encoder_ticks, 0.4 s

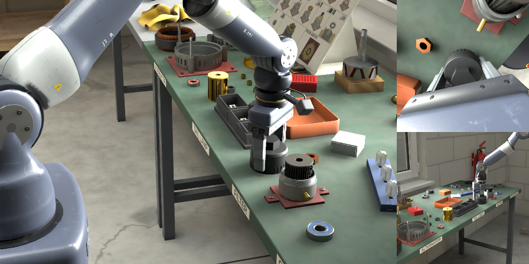R joints -25 63 64 0 53 -108, 571 234 23, 0 0 -100, -73 -68 0, 77. Torso joints 462. Camera 121 -892 649, 23 87 -43, 97 -26 0
1769,2760,2777,2049,2653,815,77,462

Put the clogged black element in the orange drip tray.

1768,2760,2777,2049,2653,815,96,462
